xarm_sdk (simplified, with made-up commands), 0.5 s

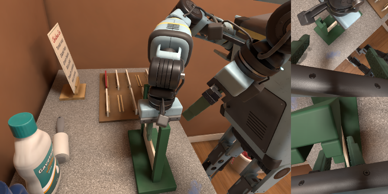R 466 89 154, 0 -1 -100, 100 -1 0, 30. L 394 166 325, 27 -39 -88, -82 -58 1, 110. Base. Camera 604 456 550, -21 -80 -56, -98 21 7
right.set_servo_cartesian([466.4, 88.9, 154.4, 179.9, 0.7, 89.5])
right.set_gripper_position(229)
left.set_servo_cartesian([394.0, 165.8, 325.1, 179.5, -28.1, -54.6])
left.set_gripper_position(850)
base.move(0.0, 0.0, 0.0)

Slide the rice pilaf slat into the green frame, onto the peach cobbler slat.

right.set_servo_cartesian([465.5, 36.4, 255.9, 180.0, 0.8, 89.4])
left.set_servo_cartesian([394.1, 165.7, 324.8, 179.5, -28.0, -54.4])
